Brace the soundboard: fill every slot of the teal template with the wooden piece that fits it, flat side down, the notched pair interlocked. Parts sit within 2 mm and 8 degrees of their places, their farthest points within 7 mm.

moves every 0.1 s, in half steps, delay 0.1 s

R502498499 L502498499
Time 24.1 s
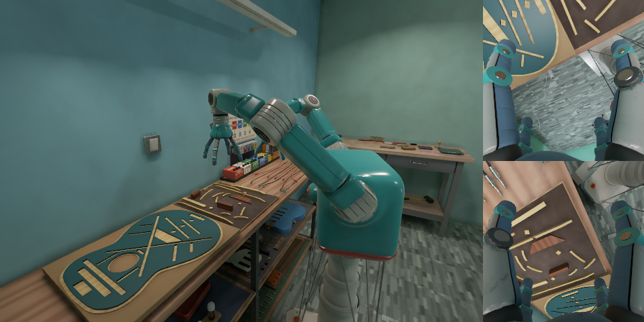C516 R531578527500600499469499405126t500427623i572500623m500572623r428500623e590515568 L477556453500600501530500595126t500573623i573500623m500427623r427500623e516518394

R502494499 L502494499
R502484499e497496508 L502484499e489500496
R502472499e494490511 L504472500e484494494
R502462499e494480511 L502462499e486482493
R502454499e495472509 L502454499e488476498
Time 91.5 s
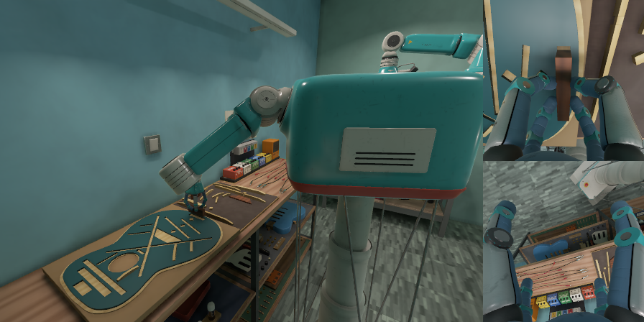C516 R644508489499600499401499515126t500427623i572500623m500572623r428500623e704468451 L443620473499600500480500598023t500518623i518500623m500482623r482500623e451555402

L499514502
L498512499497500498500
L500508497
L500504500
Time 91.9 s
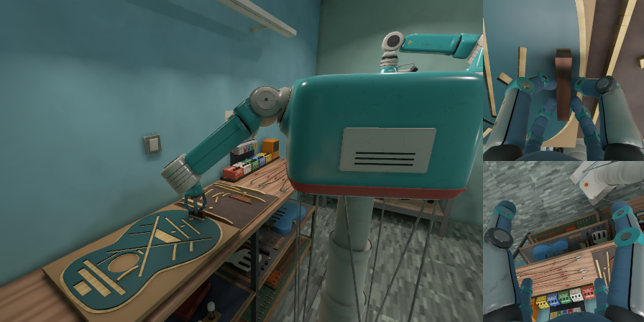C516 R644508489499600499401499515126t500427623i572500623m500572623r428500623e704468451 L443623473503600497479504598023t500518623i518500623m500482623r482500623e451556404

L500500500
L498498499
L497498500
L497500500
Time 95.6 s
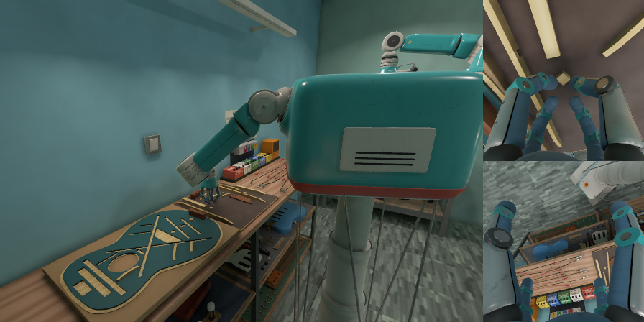C516 R644508489499600499401499515126t500427623i572500623m500572623r428500623e704468451 L456626501500600500508500600023t500519623i519500623m500482623r481500623e455561430

L500530497
L500534497t500496500i496500500m500504500r504500500
L501528498t500495500i495500500r505500500
L500514500i495500500m500505500r505500500
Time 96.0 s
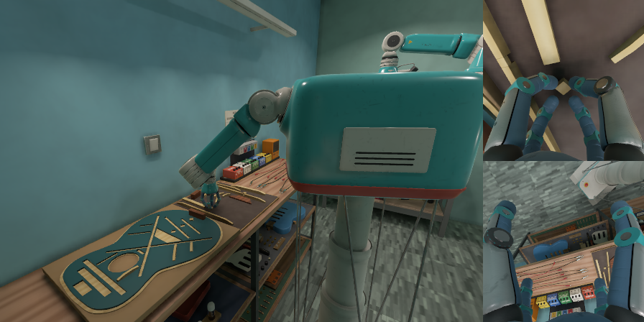C516 R644508489499600499401499515126t500427623i572500623m500572623r428500623e704468451 L456633501500600500508500600021t500517623i518500623m500483623r482500623e457563430

L498506499t500495500i494500500m500505500r505500500
Lt500495500i494500500m500505500r505500500
L501498498t500497500i494500500m500501500r505500500
Lt500498499i496500498m500504498r504500498
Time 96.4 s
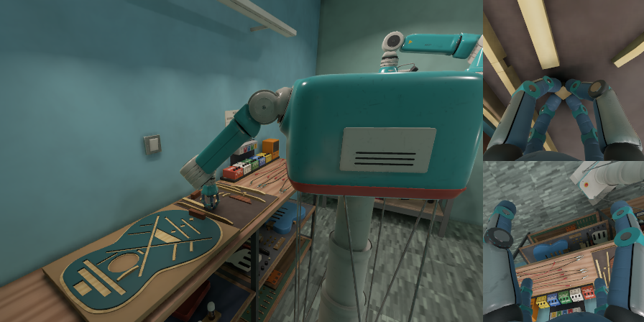C516 R644508489499600499401499515126t500427623i572500623m500572623r428500623e704468451 L456634501500600500508500600012t500512624i513500624m500487624r487500624e457563431

Lt500498498i496500497
hold
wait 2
L498492499
L498484496
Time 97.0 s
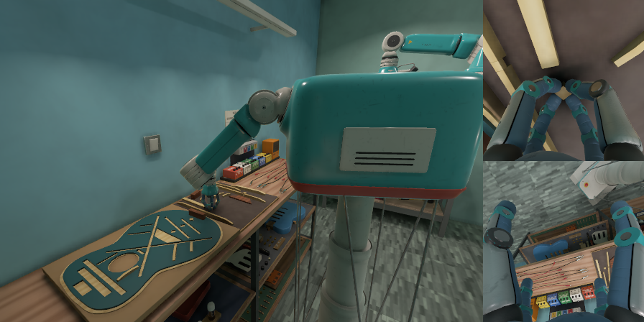C516 R644508489499600499401499515126t500427623i572500623m500572623r428500623e704468451 L456635501500600500508500600012t500513623i513500623m500487623r487500623e457564431

L494466485502496501500
L486450472500492500500e481486466
L473442452500490500500e477480448
L466446432500488500500
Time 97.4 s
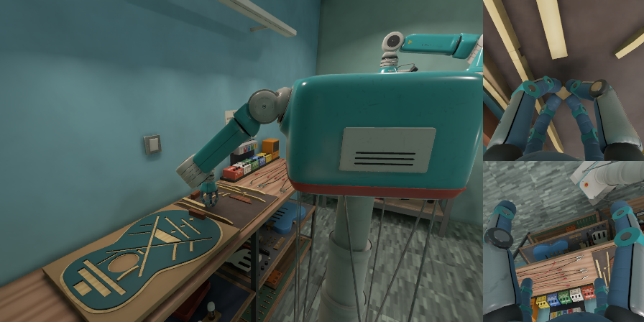C516 R644508489499600499401499515126t500427623i572500623m500572623r428500623e704468451 L454628498499600500505500600012t500513623i513500623m500487623r487500623e455561427

L460462420500488500500
L458480416500488500500
L456492415500488500500
L455496414500488500500e500480423
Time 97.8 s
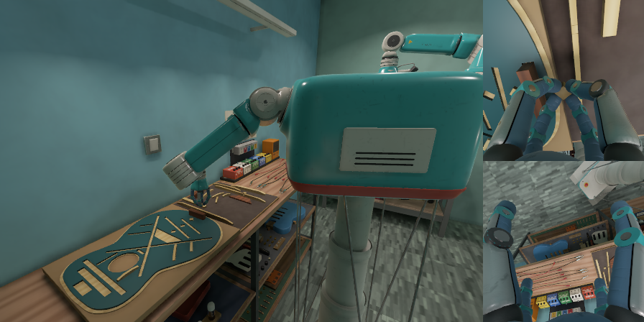C516 R644508489499600499401499515126t500427623i572500623m500572623r428500623e704468451 L446620482499600500496500600012t500513623i513500623m500487623r487500623e450555410

L456500415500488500500
L458504416500488500500
L464512428498488499500
L472518444498488499500
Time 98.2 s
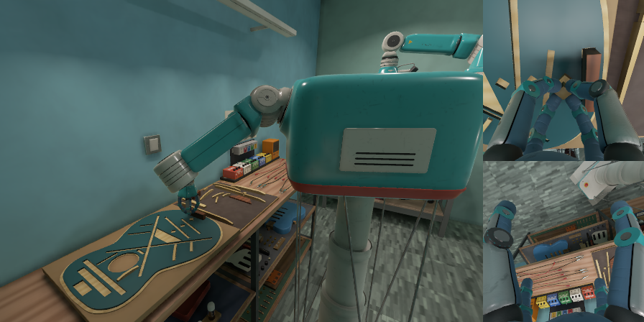C516 R644508489499600499401499515126t500427623i572500623m500572623r428500623e704468451 L436621464499600500487499599012t500513623i513500623m500487623r487500623e450550394

L482518467500492500500
L490512483
hold
L500500497
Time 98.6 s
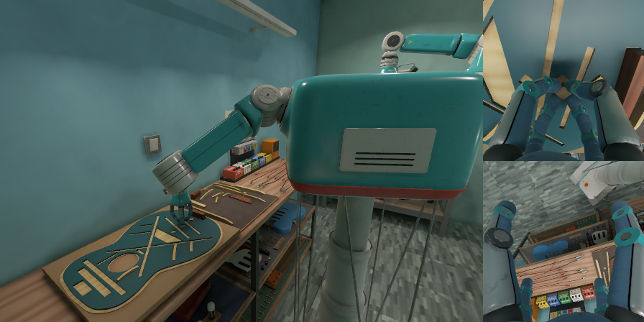C516 R644508489499600499401499515126t500427623i572500623m500572623r428500623e704468451 L432624455500600500481500598012t500513623i513500623m500487623r487500623e452549389

L500500497500498500500
hold
L500498500
hold
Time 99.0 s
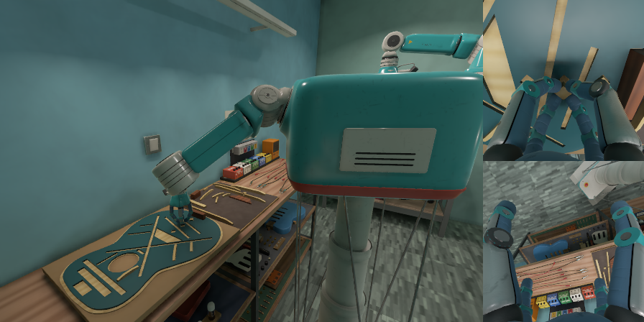C516 R644508489499600499401499515126t500427623i572500623m500572623r428500623e704468451 L432625455500600500480500598012t500513623i513500623m500487623r487500623e452550388

hold
L500502500
L500508500499502502500
L500512500
L500510500
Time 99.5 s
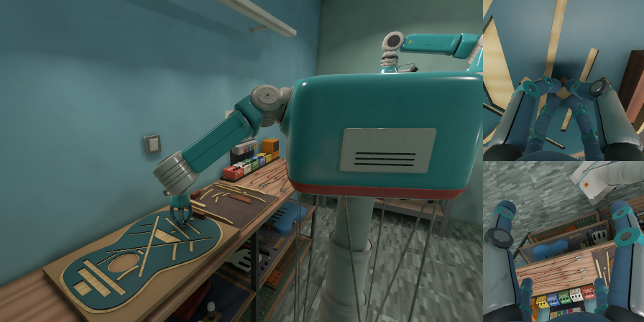C516 R644508489499600499401499515126t500427623i572500623m500572623r428500623e704468451 L432626455499600499481500598012t500513623i513500623m500487623r487500623e452550389

L500508500
L500504500
L500502500
Lt500499500i497500499m500503499r503500499
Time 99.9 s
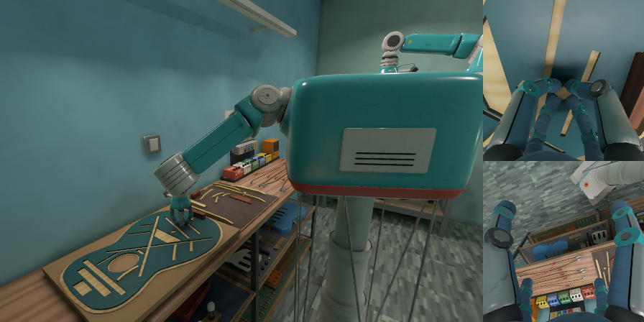C516 R644508489499600499401499515126t500427623i572500623m500572623r428500623e704468451 L432628455499600499481500598012t500513623i513500623m500487623r487500623e453551390

Li499500500m500501500r501500500
Lt500501500i501500500m500499500r499500500
Lt500502500i502500500m500498500r498500500
Lt500504500i503500500m500496500r496500500
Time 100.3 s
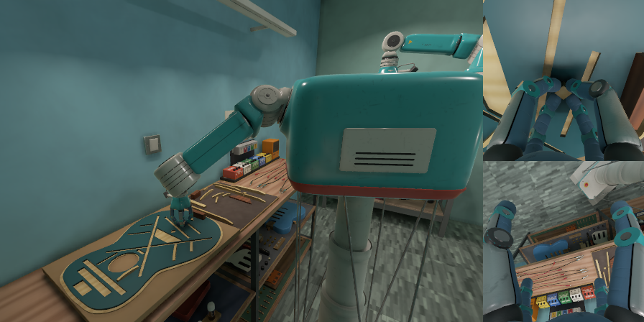C516 R644508489499600499401499515126t500427623i572500623m500572623r428500623e704468451 L432628455499600499481500598014t500513623i514500624m500486624r486500624e453551390

Lt500505500i505500500m500495500r495500500
hold
hold
hold
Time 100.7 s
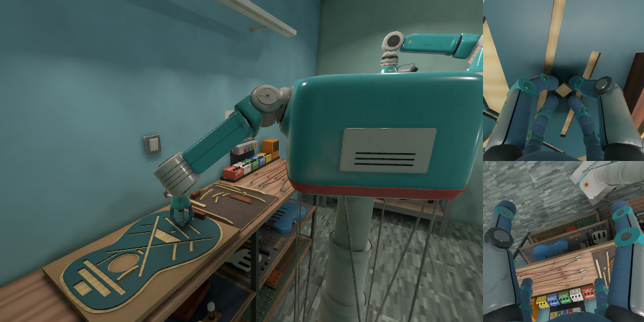C516 R644508489499600499401499515126t500427623i572500623m500572623r428500623e704468451 L432628455499600499481500598024t500519623i518500624m500482624r482500624e453551390

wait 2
L498496499
L498492499
L501486498
L501484498
L500488500
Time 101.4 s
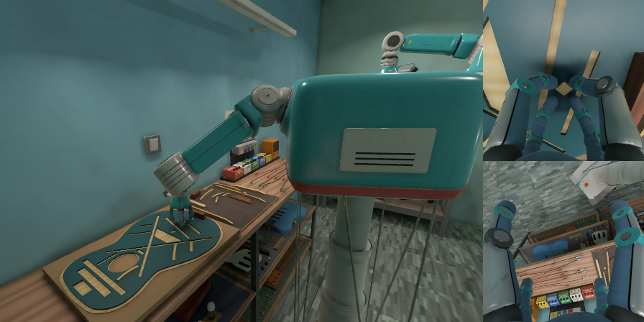C516 R644508489499600499401499515126t500427623i572500623m500572623r428500623e704468451 L432627455499600499481500598024t500519623i519500624m500481624r481500624e452550389

hold
L500496500
hold
hold
hold
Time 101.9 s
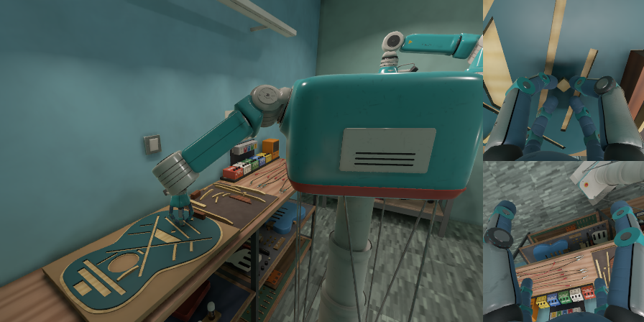C516 R644508489499600499401499515126t500427623i572500623m500572623r428500623e704468451 L432625455499600499481500598024t500519623i519500624m500481624r481500624e452550389

L500494503t500508500i508500500m500493500r493500500
L500488510m500492500r492500500
L501472528
L502456547500502500500e486498532
L504444565e482498547
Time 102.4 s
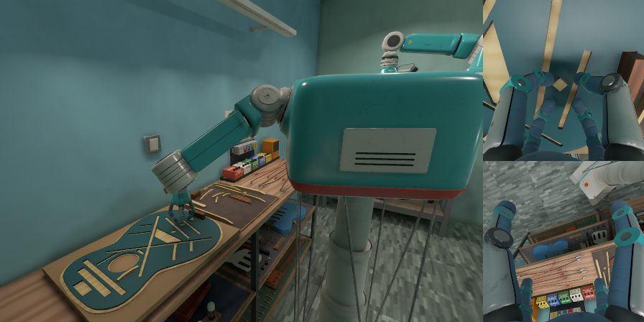C516 R644508489499600499401499515126t500427623i572500623m500572623r428500623e704468451 L432623458499600500481500598038t500526623i525500624m500475624r475500624e451549391

L503438580501502498500
L505436584
L505434584500502500500i500500499r500500499
L504434585
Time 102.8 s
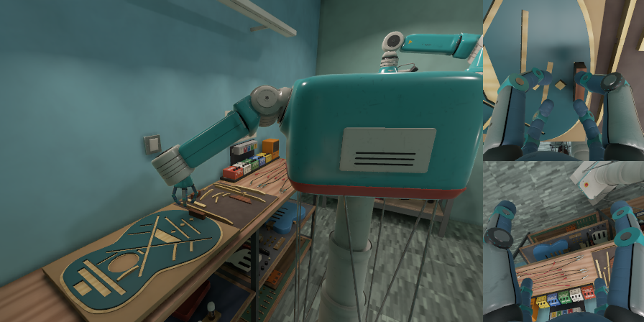C516 R644508489499600499401499515126t500427623i572500623m500572623r428500623e704468451 L433610474500600500482500598040t500527623i527500624m500473624r473500624e446548403

L504434585500502500500
L505436584i501500500e492486584
L504434585500502500500e497486588
L504434585
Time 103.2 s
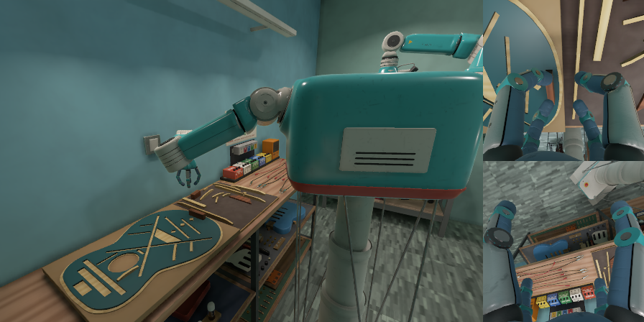C516 R644508489499600499401499515126t500427623i572500623m500572623r428500623e704468451 L434596493500600500484500599040t500527623i526500623m500473624r473500623e443544421

L504436581500502500500
L504442568
L502450554500502500500e499462554
L500466533e497468530
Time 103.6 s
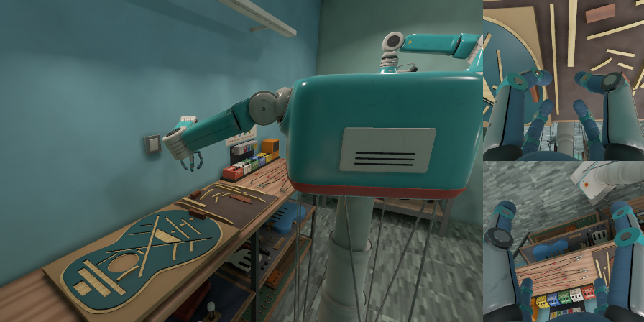C516 R644508489499600499401499515126t500427623i572500623m500572623r428500623e704468451 L435583510500600499485501599040t500527623i527500623m500473624r473500623e443539439

L499482514
L500492503
L500496500
hold
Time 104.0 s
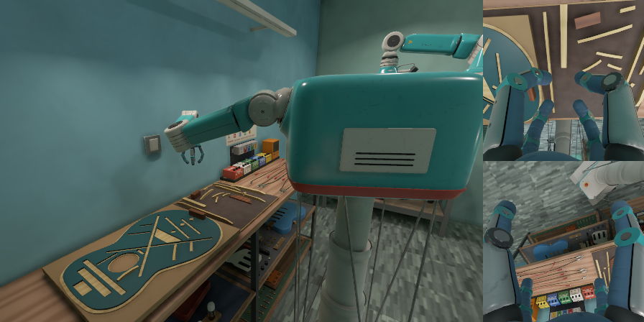C516 R644508489499600499401499515126t500427623i572500623m500572623r428500623e704468451 L435579515500600499485501599040t500527623i527500623m500473624r473500623e443534444

hold
hold
R500500497 L501500498
R500508497e502516504 L501508498e494496495
R500520500e501532506 L500520497e490496493
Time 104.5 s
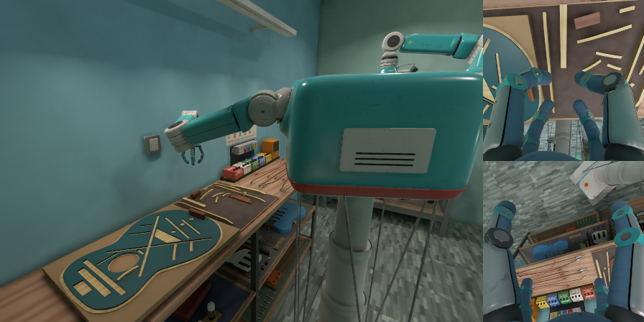C516 R644508489499600499401499515126t500427623i572500623m500572623r428500623e704468451 L435579516500600499485500599040t500527623i527500623m500473624r473500623e443534444

R500530500e501542506 L500530497e489506494
R498540499e502548504 L500540500e492518497
R500548497e502552504 L500548500e494524498
R500550497e502554504 L498550499e495528496
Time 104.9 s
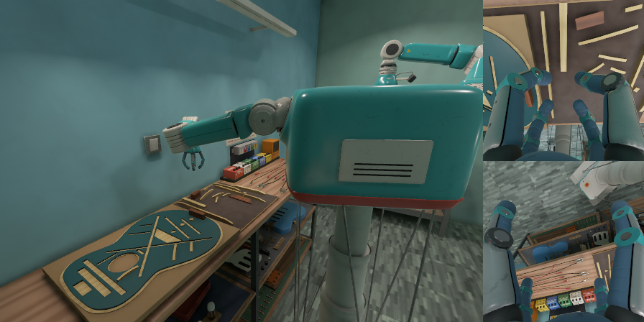C516 R644516489499600499401499515126t500427623i572500623m500572623r428500623e704476452 L435587515500600499485501599040t500527623i527500623m500473624r473500623e441535443

R501546498e502552504 L500546497e495530496
R500542500e500548503 L501542498e497530498
R498542499e500548503 L501542498e497532498
R500542497e500548503 L500542500e498532499
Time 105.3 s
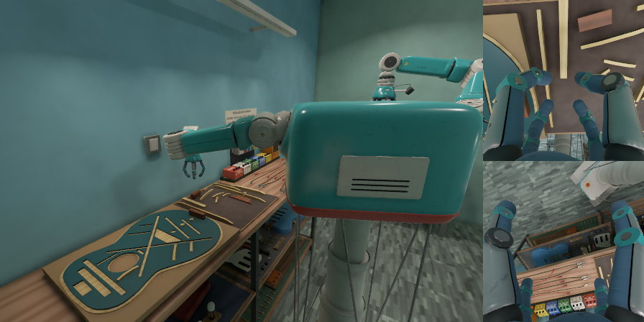C516 R644527490499600499401499515126t500427623i572500623m500572623r428500623e704488452 L435598515500600499485500599040t500527623i527500623m500473624r473500623e440542443

R500542497e502546501 L498540499e498532499
R501540498e502546501 L498538499e498532499
R501540498e500546503 L501540498e498532499
R501538498e500544503 L501538498e498530499
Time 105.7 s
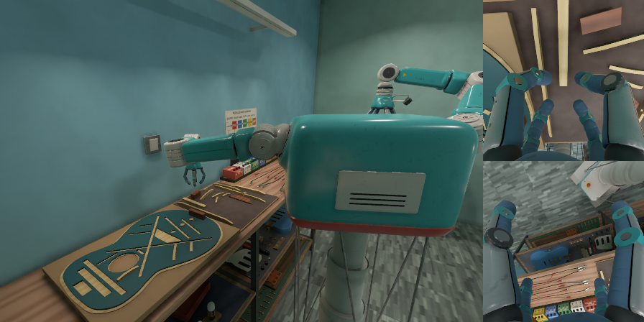C516 R644537489499600499401499515126t500427623i572500623m500572623r428500623e705498453 L435608515500600500485500599040t500527623i527500623m500473624r473500623e440549443

R498538499e500544503 L500538500e498530499
R498538499e500546503 L500538500e497530500
R498540499e500548503 L498540499e498532499
R501540498e502548504 L500540497e498530499
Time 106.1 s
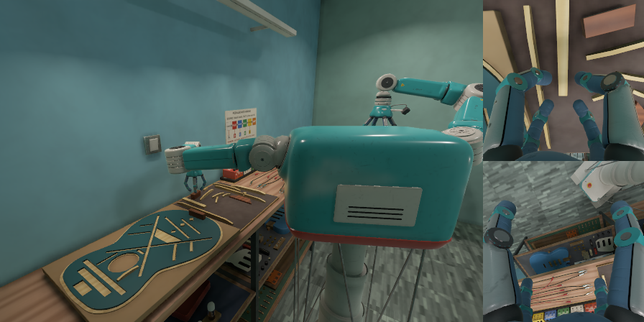C516 R644546489499600499401500515126t500427623i572500623m500572623r428500623e705508453 L435617515500600500485500599040t500527623i527500623m500473624r473500623e439556444

R501536498e502544504 L501538498e498528499
R500530497e500540503 L500530500e497522500
R500524497e499538502 L500524500e497518500
R500512497e499526502 L501514498e498506499
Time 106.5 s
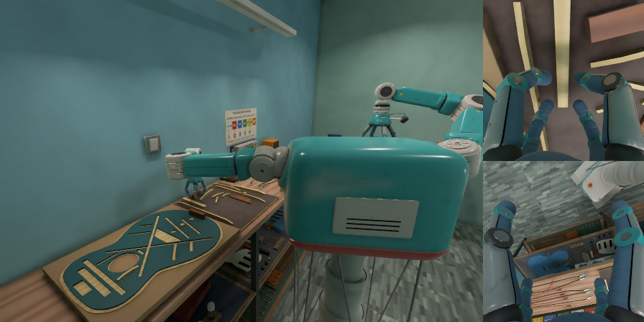C516 R644554489499600499401499515126t500427623i572500623m500572623r428500623e705517454 L435625515499600500485500599040t500527623i527500623m500473624r473500623e439561444

L501502498
hold
R500500500
hold
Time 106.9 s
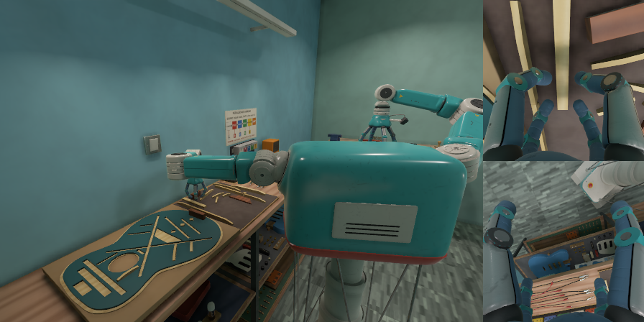C516 R644555489499600499401499515126t500427623i572500623m500572623r428500623e705521454 L435626515500600500485500599040t500527623i527500623m500473624r473500623e439562444

hold
L498508499
R500498497 L497520498501500498500
L497532498
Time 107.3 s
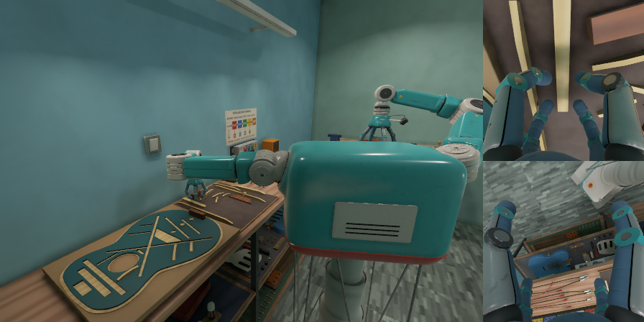C516 R644555489499600499401499515126t500427623i572500623m500572623r428500623e705521455 L435627515500600500485500599040t500527623i527500623m500473624r473500623e439563444

L497536498t500495500i496500500m500505499r503500500
L498528499t500494500i495500500m500506499r504500500
L501516498
Lt500494500i495500500m500505500r504500500
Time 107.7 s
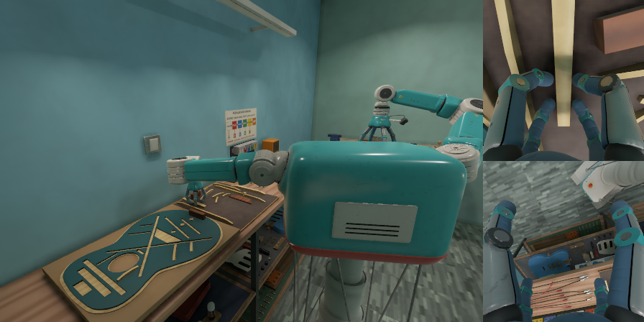C516 R644555489499600499401500515126t500427623i572500623m500572623r428500623e705521455 L434634515500600500485500599032t500522623i524500623m500477623r476500623e439566444

L498500499t500494500i495500500m500504500r504500500
Lt500499500i495500500m500499500r504500500
Li500500499m500499500r504500500
Lt500501499i500500499r502500500
Lt500493498i494500498m500506499r504500499
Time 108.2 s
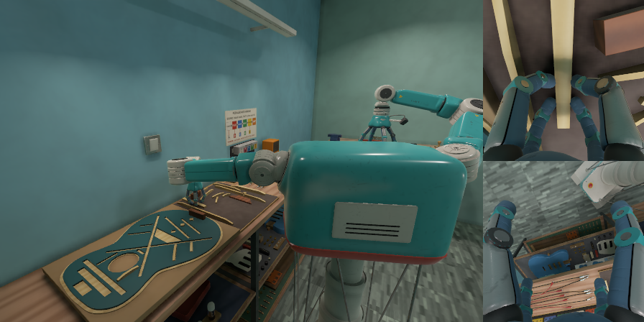C516 R644555489499600499401499515126t500427623i572500623m500572623r428500623e705521455 L434634515500600500485500599029t500520624i522500623m500478623r480500623e439567444

Lt500493498m500506498r503500498
hold
Lt500495498
Lr503500499
L501496498
L501490498
L498476496
L497456490
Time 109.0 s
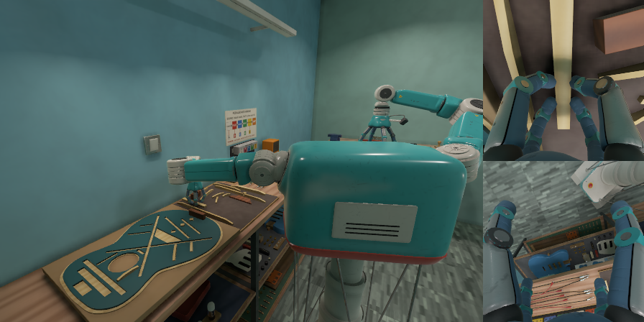C516 R644555489499600499401500515126t500427623i572500623m500572623r428500623e705521455 L434633515500600500485500599026t500519624i521500624m500479623r480500623e439567444

L492444477
L484442455
L481454446
L483474450
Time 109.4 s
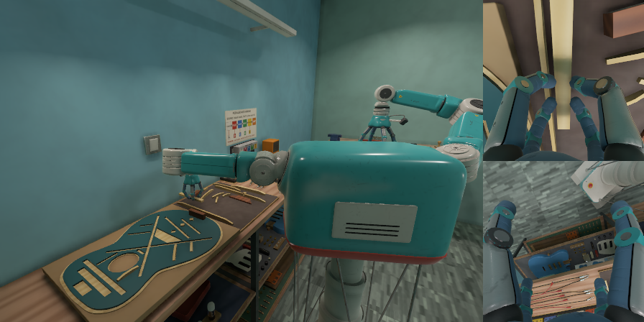C516 R644555489499600499401500515126t500427623i572500623m500572623r428500623e705521455 L432622508500600500485500599026t500519624i521500624m500479623r480500623e437556439

L488490456
L488494459e500470467
L486494455e492512451
L476496432
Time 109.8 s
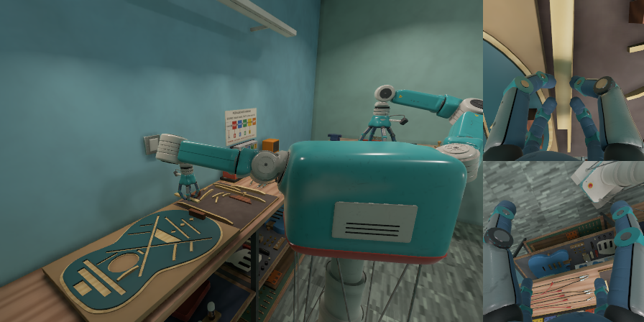C516 R644555490499600499401499515126t500427623i572500623m500572623r428500623e705521455 L429620499500600500485500599026t500519624i521500624m500479623r480500623e437543432

L467498410500498500500
L464496398
L464494398e508564396
L464496401e516580402
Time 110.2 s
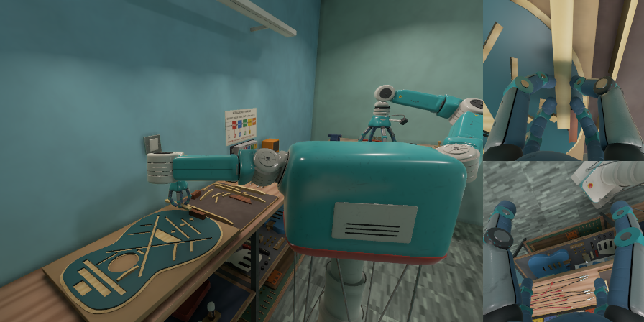C516 R644555489499600499401500515126t500427623i572500623m500572623r428500623e705521455 L422620480500600500485500599026t500519624i521500624m500479623r480500623e435553412

L464500401500498500500e523572412
L464500401e528552423
L466498399e531542428
L467498400
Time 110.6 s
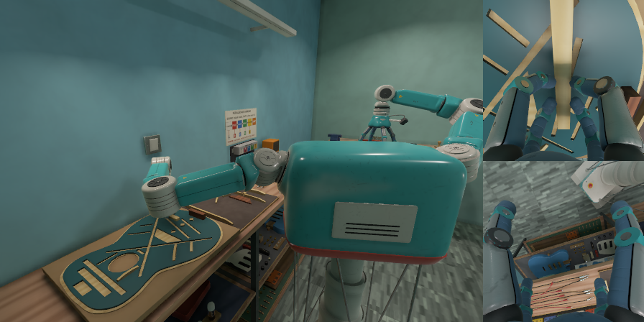C516 R644555489499600499401500515126t500427623i572500623m500572623r428500623e705521455 L414620458500600501484499599026t500519624i521500624m500479623r480500623e440568392

L464500401e532516437
L464500401499498502500e534522445
L466500402e533514450
L466502402e530502453
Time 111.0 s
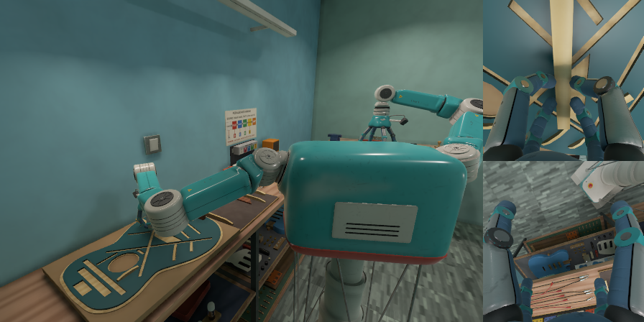C516 R644555489499600499401500515126t500427623i572500623m500572623r428500623e705521455 L407620437500600501483499599026t500519624i521500624m500479623r480500623e447573378

L466504399e531508458
L466506399e528518469
L464508401498498499500e526510472
L464508401e521502476
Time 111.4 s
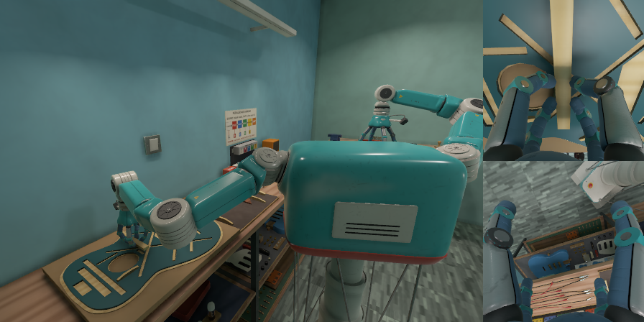C516 R644555489499600499401500515126t500427623i572500623m500572623r428500623e705521455 L399622415500600500483500598026t500519624i521500624m500479623r480500623e454575369

L466506402e520512483
L466508402e517512488
L466510405e510498490
L471508416e503490492
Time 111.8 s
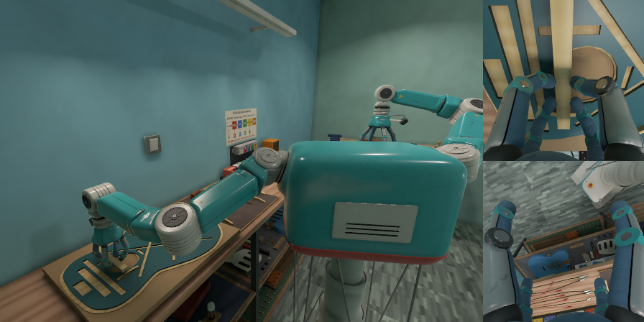C516 R644555489499600499401499515126t500427623i572500623m500572623r428500623e705521455 L392624393500600500482500598026t500519624i521500624m500479623r480500623e458577365

L478504433499498502500
L486500459
L493498480
L498498493
